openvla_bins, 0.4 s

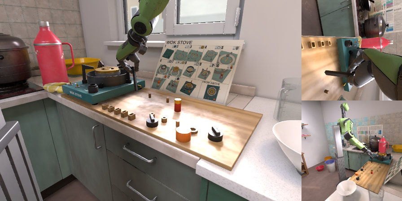R -68 -126 702, 26 49 83, -95 -1 30, 3, tips 15 37 124, 24 55 126, 7 56 125, -10 42 56. Base. Camera 1097, -2 -94 -35

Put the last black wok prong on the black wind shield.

128 128 128 128 128 128 0 128 128 128 128 128 128 128 128 128 128 128 128 128 128 173
